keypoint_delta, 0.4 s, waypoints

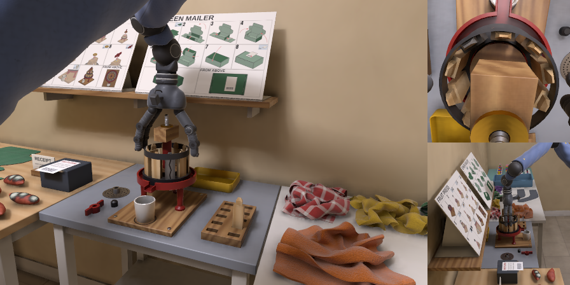R -128 211 790, 0 100 -1, -95 0 32, 148, tips 0 -86 176, 15 85 178, -15 85 178. Base. Camera 395, 1 24 97, 100 -3 0

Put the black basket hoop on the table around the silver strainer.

R500500500476499508524499493t500513500i500486500m500487500 B500500500
